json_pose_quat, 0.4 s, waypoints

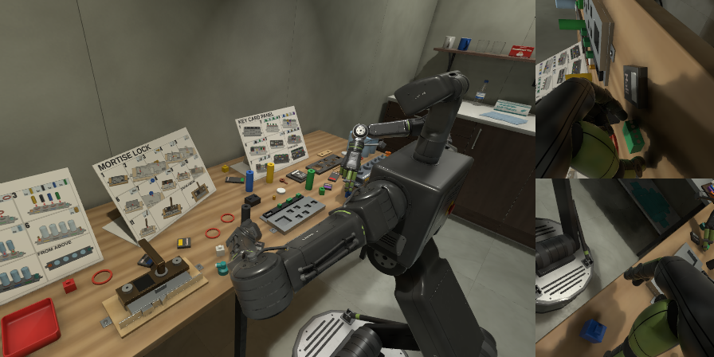R 330 -266 81, 0 0 -100, -39 92 0, 96, tips 15 -12 123, 24 106 124, 7 107 125, -10 40 66, -21 39 60. L 415 287 15, 71 -2 -71, 1 100 -1, 31, tips 15 -15 124, 15 -78 125, 7 -44 74, -10 -41 66, -21 -39 60. Base. Camera -157 785 703, 59 -63 -50, -70 -71 7
{"right": {"position": [0.330, -0.266, 0.081], "rotation": [0.001, 0.197, -0.980, -0.001], "gripper": 0.096, "thumb": [0.015, -0.012, 0.123], "index": [0.024, 0.106, 0.124], "middle": [0.007, 0.107, 0.125], "ring": [-0.010, 0.040, 0.066], "little": [-0.021, 0.039, 0.060]}, "left": {"position": [0.415, 0.287, 0.015], "rotation": [0.383, 0.003, 0.924, -0.008], "gripper": 0.031, "thumb": [0.015, -0.015, 0.124], "index": [0.015, -0.078, 0.125], "middle": [0.007, -0.044, 0.074], "ring": [-0.010, -0.041, 0.066], "little": [-0.021, -0.039, 0.060]}, "base": [0.000, 0.000, 0.000]}

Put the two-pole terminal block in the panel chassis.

{"right": {"position": [0.329, -0.266, 0.081], "middle": [0.007, 0.106, 0.125], "ring": [-0.010, 0.040, 0.065]}, "left": {"position": [0.414, 0.287, 0.014], "rotation": [0.383, 0.004, 0.924, -0.008], "gripper": 0.020, "thumb": [0.015, -0.025, 0.124], "index": [0.015, -0.069, 0.125]}}
